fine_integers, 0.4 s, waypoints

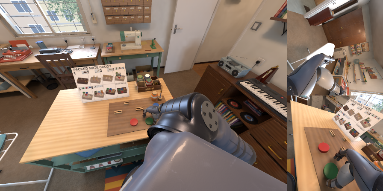R 248 -378 47, 1 21 -98, 100 -8 0, 71, tips 15 4 125, 24 90 125, 6 90 125, -10 40 66, -21 39 60. L 555 337 573, 96 -23 17, -28 -86 42, 96, tips 15 12 123, 21 -106 124, 4 -106 125, -13 -107 122, -28 -104 102. Base. Head -57 47. Camera 94 -66 675, 37 -56 -74, -83 -55 0
24843,-37825,4750,-22005,-20251,-2276,7147,1473,363,12455,2382,8977,12533,647,9042,12543,-977,4032,6607,-2141,3926,5977,55525,33681,57323,17391,1780,19654,9600,1503,1196,12309,2112,-10565,12424,398,-10619,12530,-1256,-10691,12154,-2816,-10436,10223,0,0,0,-9874,8278

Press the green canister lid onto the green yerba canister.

24855,-37957,2539,-22009,-20254,-2287,4863,1473,1463,12455,2382,7777,12533,647,7842,12543,-979,4038,6593,-2121,3968,5904,55471,33697,57332,17385,1780,19655,9600,1501,1196,12309,2112,-10563,12425,398,-10616,12531,-1257,-10692,12153,-2816,-10435,10223,18,-6,6,-9866,8278
